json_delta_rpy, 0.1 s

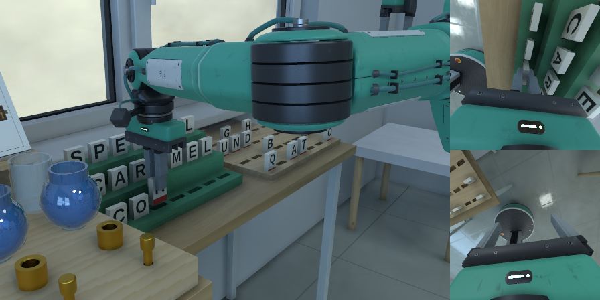R 467 -236 266, 0 0 -100, 0 -100 0, 110. L 408 609 44, 0 0 -100, 97 23 0, 11. Base. Camera -266 1002 369, 73 -60 -32, -63 -78 2

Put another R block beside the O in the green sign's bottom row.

{"left": {"position": {"x": 0.0, "y": -0.5, "z": 0.0}, "grip": 0.00}}
